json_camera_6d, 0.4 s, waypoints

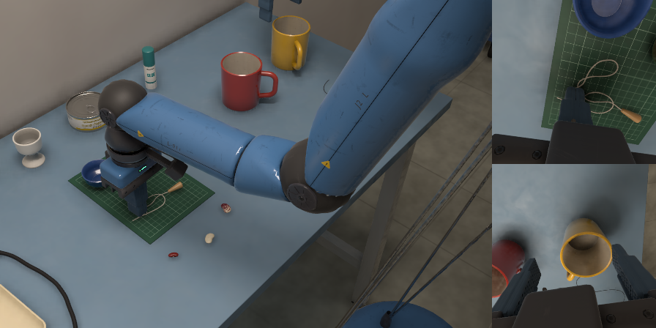R 76 -342 1318, -3 72 70, 65 -51 56, 94. L -188 73 1060, -3 72 69, 61 -53 58, 0. Camera 1614, 3 -72 -70
{"right": {"position": [0.076, -0.342, 1.318], "rotation": [-0.757, -0.471, 0.453, 0.653, -0.513, 0.557], "gripper": 0.094}, "left": {"position": [-0.188, 0.073, 1.060], "rotation": [-0.790, -0.445, 0.421, 0.612, -0.535, 0.583], "gripper": 0.000}}

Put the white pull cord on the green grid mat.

{"right": {"position": [0.076, -0.342, 1.318], "rotation": [-0.757, -0.471, 0.452, 0.653, -0.513, 0.557], "gripper": 0.094}, "left": {"position": [-0.188, 0.073, 1.060], "rotation": [-0.790, -0.445, 0.421, 0.612, -0.535, 0.583], "gripper": 0.020}}
